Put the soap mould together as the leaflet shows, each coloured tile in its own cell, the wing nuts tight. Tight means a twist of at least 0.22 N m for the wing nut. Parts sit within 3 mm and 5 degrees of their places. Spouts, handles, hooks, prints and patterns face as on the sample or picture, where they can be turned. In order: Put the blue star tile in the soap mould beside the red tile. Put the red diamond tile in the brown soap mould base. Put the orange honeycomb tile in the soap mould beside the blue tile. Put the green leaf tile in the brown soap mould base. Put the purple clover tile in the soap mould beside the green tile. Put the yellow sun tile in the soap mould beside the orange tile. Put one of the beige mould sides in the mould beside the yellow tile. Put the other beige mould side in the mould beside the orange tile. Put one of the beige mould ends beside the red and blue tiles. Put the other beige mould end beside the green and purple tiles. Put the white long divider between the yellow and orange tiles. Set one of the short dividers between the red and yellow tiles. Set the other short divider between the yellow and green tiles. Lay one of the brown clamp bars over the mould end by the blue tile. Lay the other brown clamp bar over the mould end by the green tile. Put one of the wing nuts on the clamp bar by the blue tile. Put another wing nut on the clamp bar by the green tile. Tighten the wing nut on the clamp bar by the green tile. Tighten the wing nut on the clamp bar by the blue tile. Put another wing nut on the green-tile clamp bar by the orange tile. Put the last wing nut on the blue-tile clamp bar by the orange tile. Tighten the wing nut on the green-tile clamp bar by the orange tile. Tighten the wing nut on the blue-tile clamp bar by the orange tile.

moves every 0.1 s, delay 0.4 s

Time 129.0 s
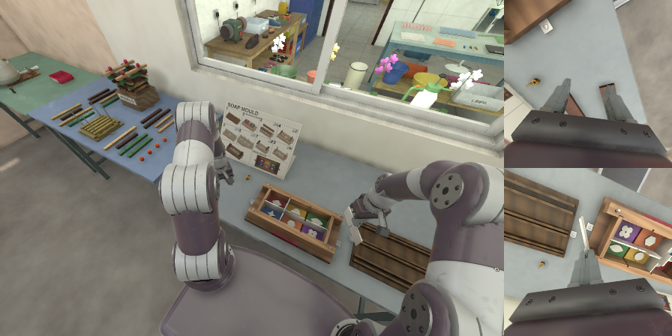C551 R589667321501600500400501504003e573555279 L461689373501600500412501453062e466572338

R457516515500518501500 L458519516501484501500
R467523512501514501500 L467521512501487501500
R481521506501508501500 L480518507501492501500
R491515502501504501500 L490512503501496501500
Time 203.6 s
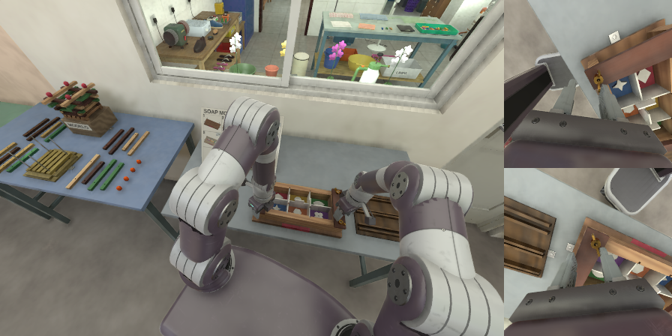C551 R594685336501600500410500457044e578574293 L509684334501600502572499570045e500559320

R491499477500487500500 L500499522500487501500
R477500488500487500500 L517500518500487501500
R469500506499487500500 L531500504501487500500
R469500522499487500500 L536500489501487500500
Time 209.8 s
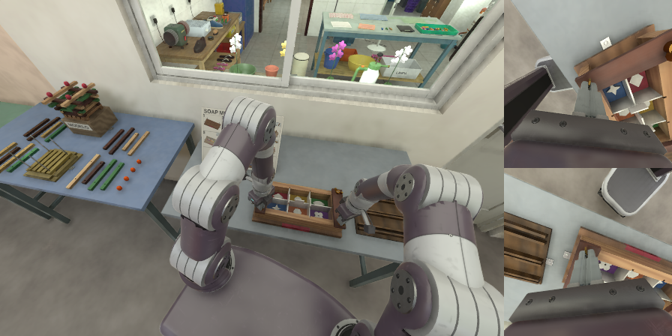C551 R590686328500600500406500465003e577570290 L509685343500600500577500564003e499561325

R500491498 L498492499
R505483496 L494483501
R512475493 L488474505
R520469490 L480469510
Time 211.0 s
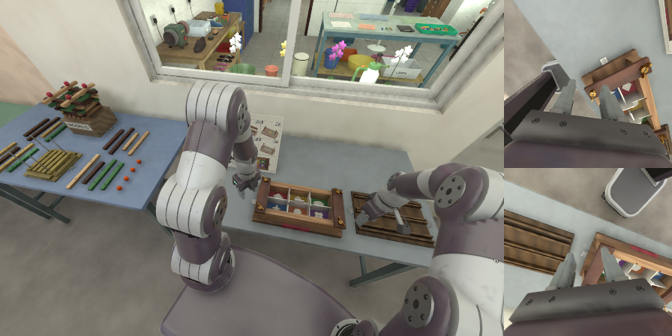C551 R610666320500600501406500467060e584559277 L490666353501600500578499562059e482549318

hold
hold
L499499499
hold
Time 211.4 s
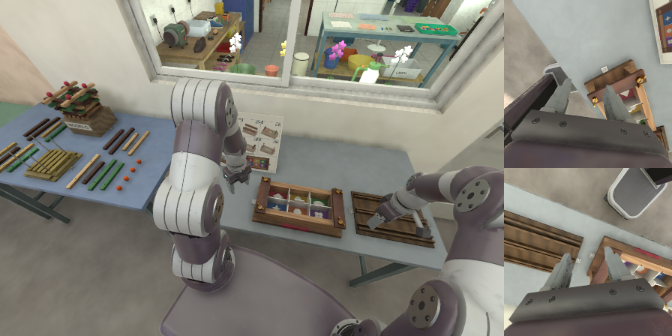C551 R613665318500600501406500467060e585558276 L487664354501600500578499562060e480548318

hold
hold
hold
hold
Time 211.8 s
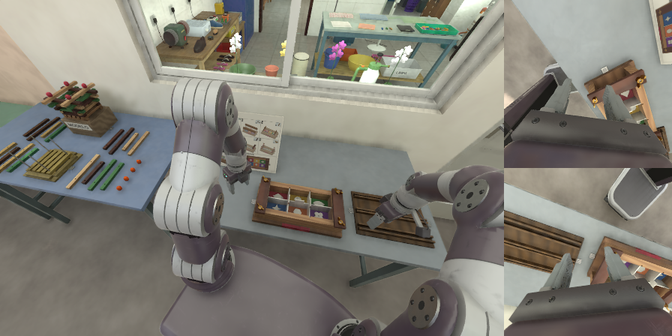C551 R613664318500600500406501467060e585558276 L487664354500600500578500562060e480548318

hold
hold
hold
hold
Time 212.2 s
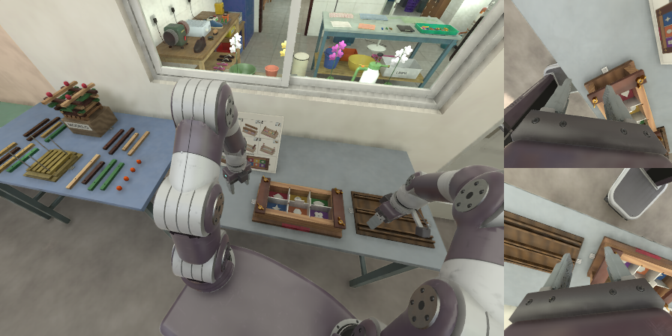C551 R613665318500600500406501467060e585558276 L487664354500600500578500562060e480548318

hold
hold
hold
hold
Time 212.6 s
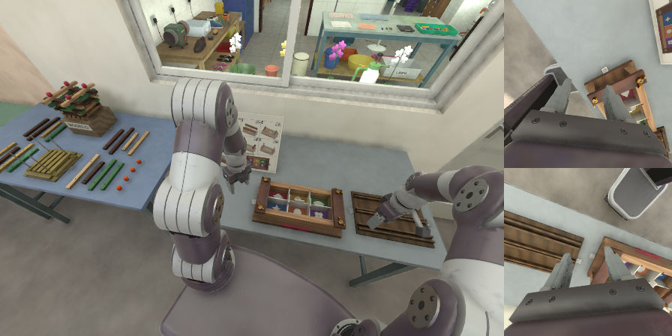C551 R613665318500600500406501467060e585558276 L487664354500600500578500562060e480548318

done
